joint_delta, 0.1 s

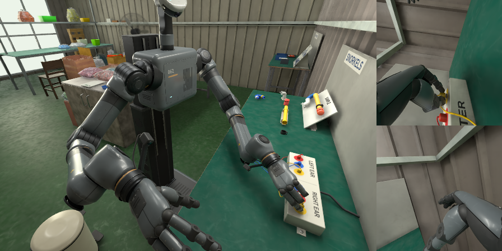R joints -14 45 31 103 -102 35 -154, 556 -455 243, 69 50 -52, 70 -64 32, 96, tips 17 -13 122, 29 106 123, 6 107 125, -18 107 121. L joints 43 8 -55 61 -29 -22 29, 712 -123 65, 78 4 -62, -35 85 -38, 0, tips 16 -34 123, 24 -57 125, 6 -44 67, -13 -42 60. Torso joints 631. Base. Camera 651 -610 559, -53 67 -51, 79 62 0

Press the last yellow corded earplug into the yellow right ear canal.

R501500499499499500500500t500500500 L501502497502508498498499t500500500i500500500m500500500r500500500 B500500500
